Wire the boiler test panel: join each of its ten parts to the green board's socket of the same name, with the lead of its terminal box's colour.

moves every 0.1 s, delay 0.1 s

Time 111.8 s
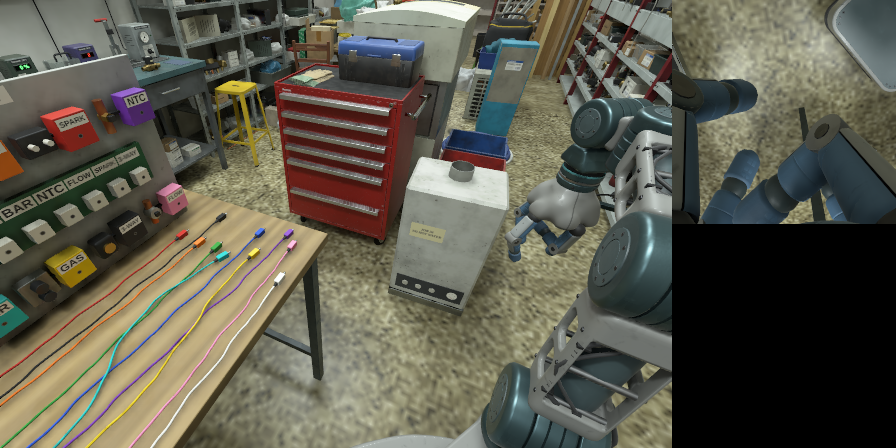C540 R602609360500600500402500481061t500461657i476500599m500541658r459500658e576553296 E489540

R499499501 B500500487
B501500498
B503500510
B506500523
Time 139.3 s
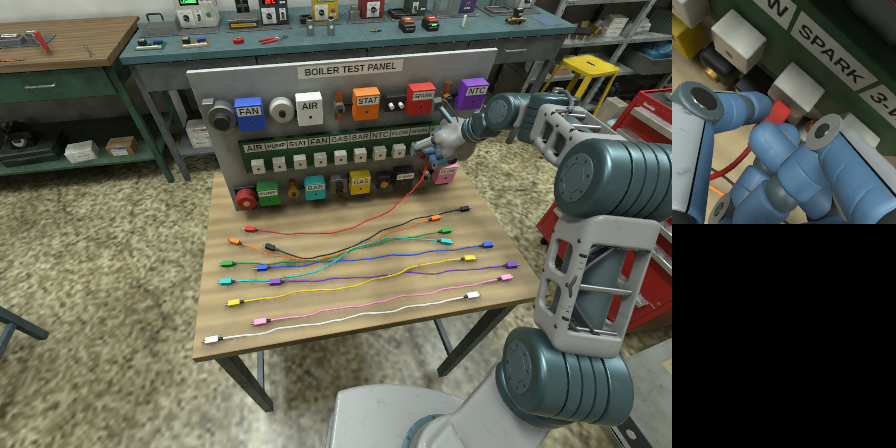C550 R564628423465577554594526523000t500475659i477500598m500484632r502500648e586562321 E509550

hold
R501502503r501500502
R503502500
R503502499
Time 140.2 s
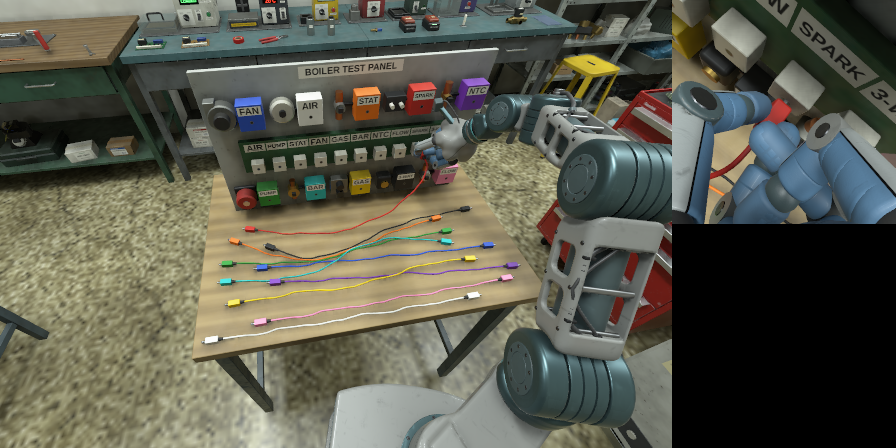C550 R565628422466577554594526523000t500474659i477500598m500484632r502500649e586562319 E509550

Rt500488496
R498500499t500490499r503500498
Rt500497502r503500499
R499500500t500501503
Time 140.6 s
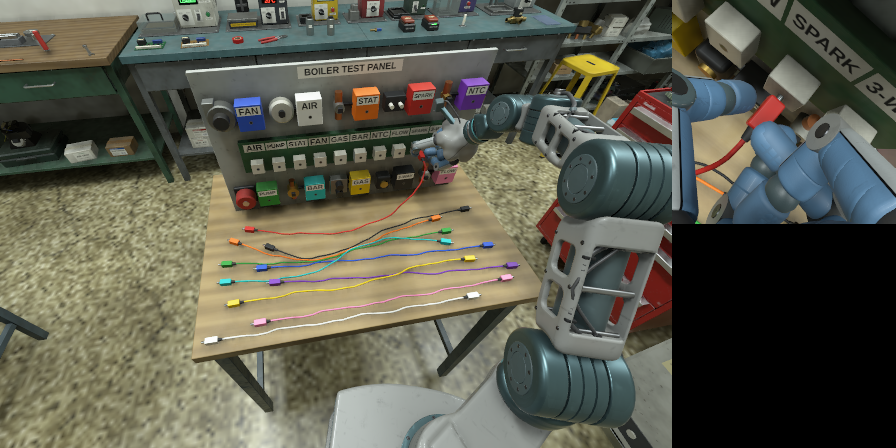C550 R565629422466577554594526522007t500459654i477500598m500485634r499500649e586562319 E509550

Rt500504502
hold
hold
hold
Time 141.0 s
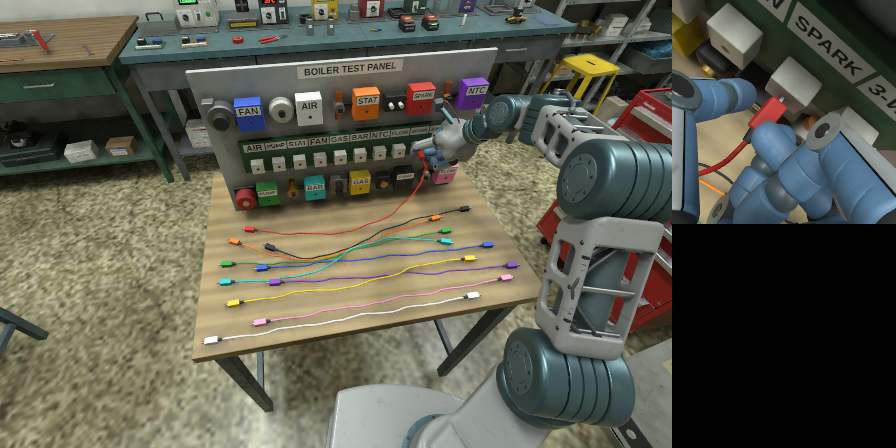C550 R565629422466577554594526522006t500460657i477500598m500485634r498500650e586562319 E509550

R500502495502496500500
R501504490504492500500
R501504488505490500500
R499503489504491501500
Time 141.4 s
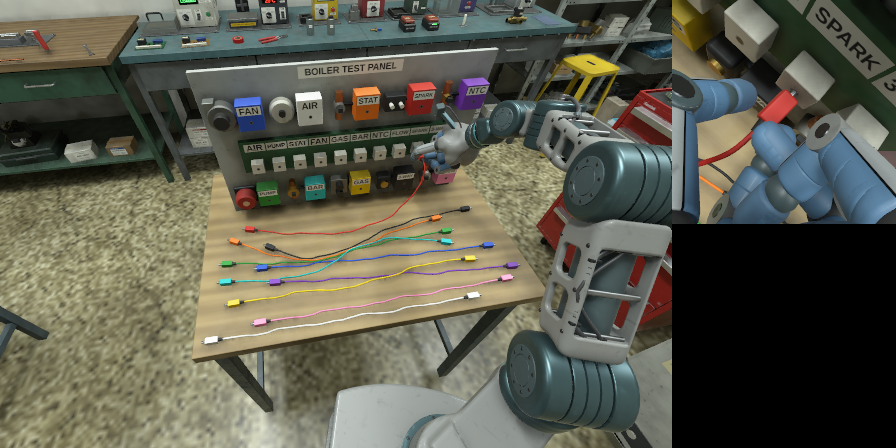C550 R565630420462575554592525530006t500461657i477500598m500485634r498500650e587562318 E509550

R498503494503495501500
R499501498501498500500
hold
hold
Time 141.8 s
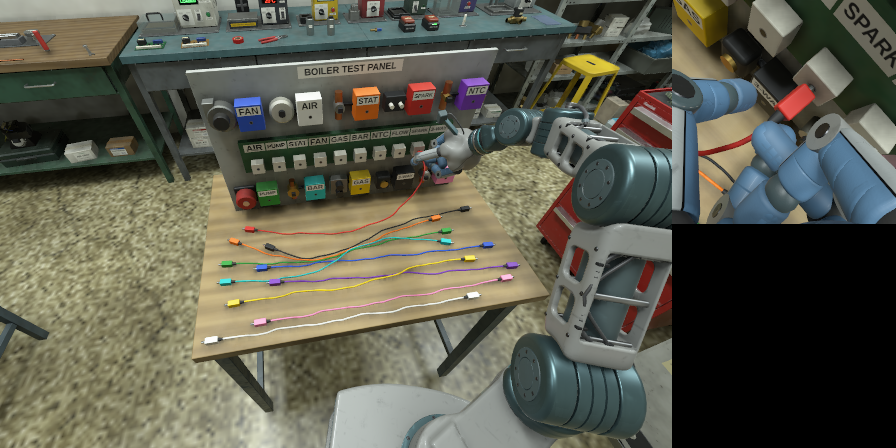C550 R564630418458573554590524537006t500461657i477500598m500485634r498500650e589562316 E509550

R500500500
R499503501
R499508502
R499509502
hold
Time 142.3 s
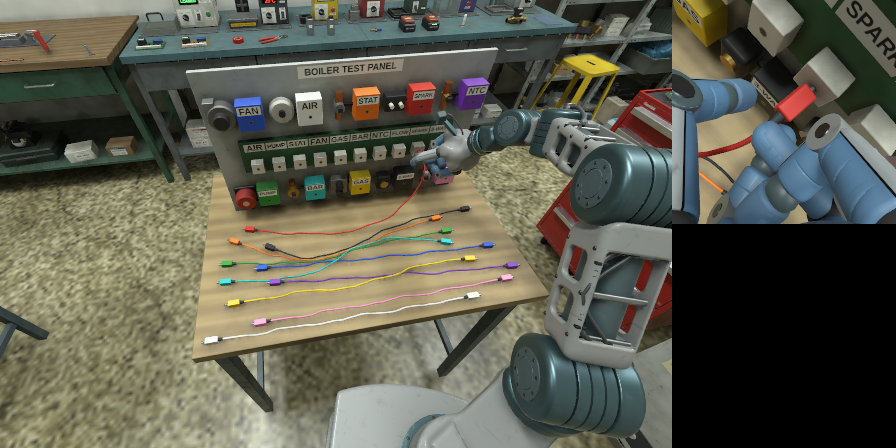C550 R564632418458573554590524537006t500461657i477500598m500485634r498500650e589562317 E509550

hold
hold
hold
R499496500
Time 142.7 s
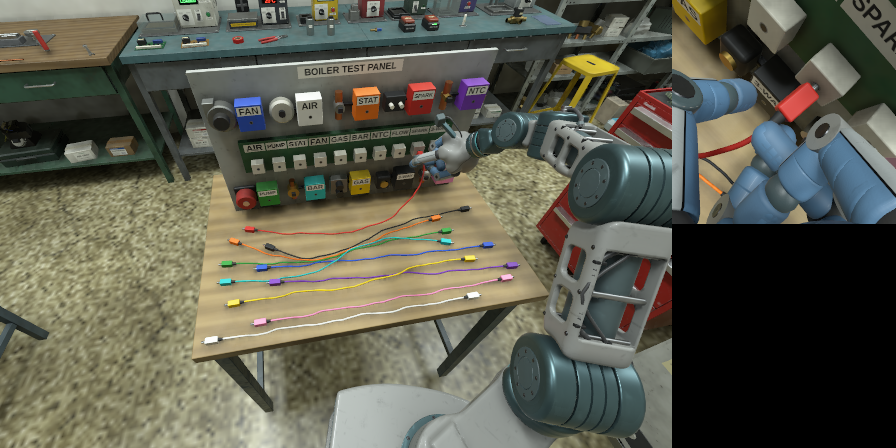C550 R564633418458573554590524537006t500461657i477500598m500485634r498500650e589563317 E509550

R499492499
R499493499
R500497499
hold
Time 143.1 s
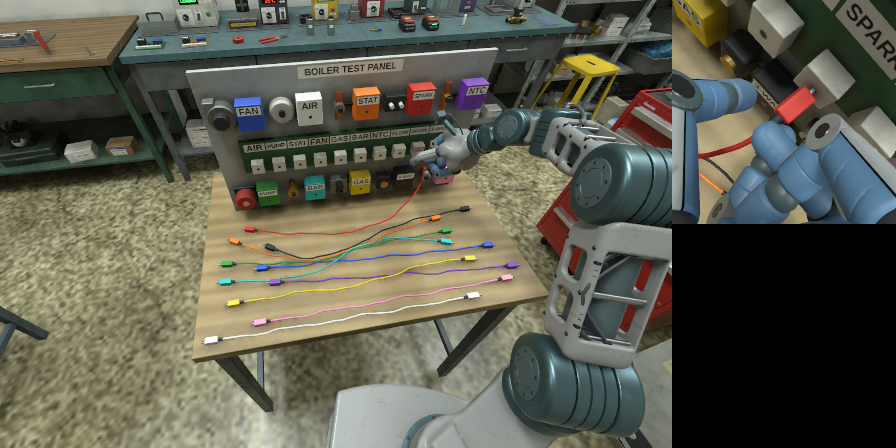C550 R564631418458573554590524537006t500461657i477500598m500485634r498500650e589562317 E509550

hold
Rt500514500
Rt500513503
Rt500522496
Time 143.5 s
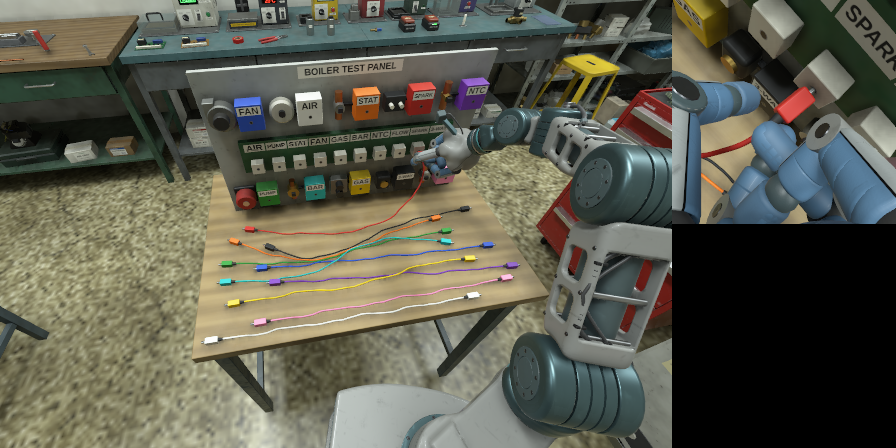C550 R564631418458573554590524537000t500468658i477500598m500485634r498500650e589562316 E509550

Rt500526490
Rt500528487
Rt500528484r505500497
Rt500530480r508500495
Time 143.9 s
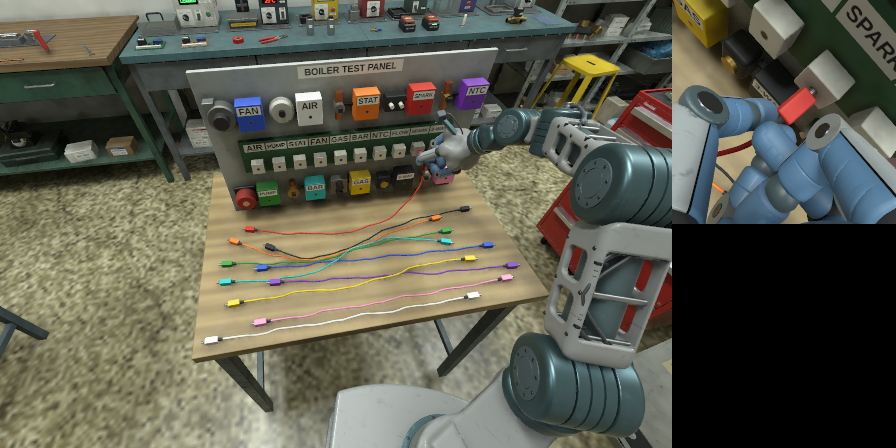C550 R564631418458573554590524537000t500481657i477500598m500486634r499500650e589562316 E509550

Rr511500493
Rr513500492
Rr514500492
Rr514500491
hold
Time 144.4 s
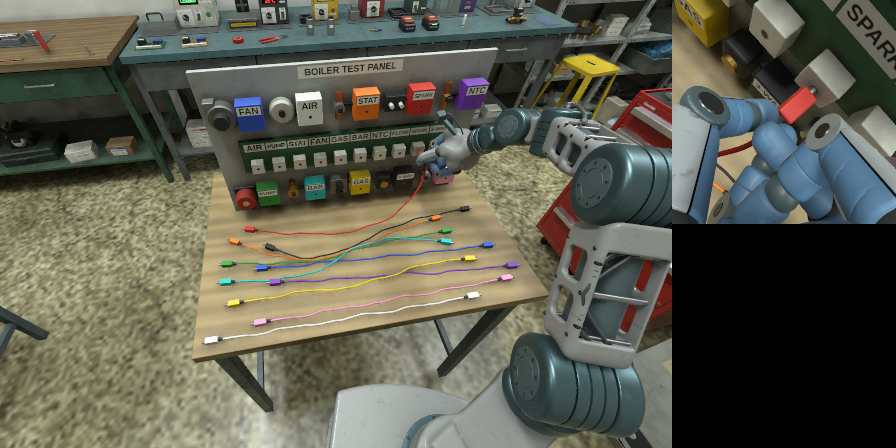C550 R564631418458573554590524537000t500481657i477500598m500486634r500500650e589562316 E509550

hold
R500497501
R500494501
R499492501
R498492501
